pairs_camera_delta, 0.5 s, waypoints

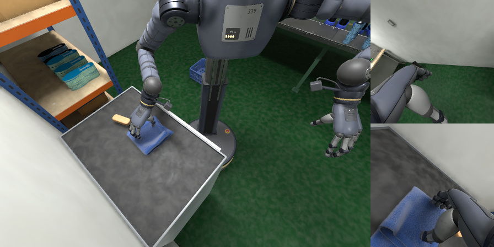R -181 33 782, 3 54 84, -67 63 -38, 70, tips 15 4 125, 21 89 126, 4 89 125, -12 90 122, -27 89 109. L 467 50 577, 3 54 84, -6 -84 54, 96, tips 15 12 123, 21 -106 124, 4 -106 125, -13 -107 122, -28 -104 102. Camera 727, -3 -54 -84

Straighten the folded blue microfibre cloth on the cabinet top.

R: position x=+11 y=-4 z=-12 rotation rx=+0.3 ry=-8.4 rz=-14.3 grip=-17 thumb thumb_x=+0 thumb_y=+8 thumb_z=+0 index index_x=+0 index_y=-9 index_z=+0 middle middle_x=+0 middle_y=-7 middle_z=+0 ring ring_x=+0 ring_y=-10 ring_z=+0 little little_x=+0 little_y=-4 little_z=+0 | L: position x=+0 y=+0 z=+0
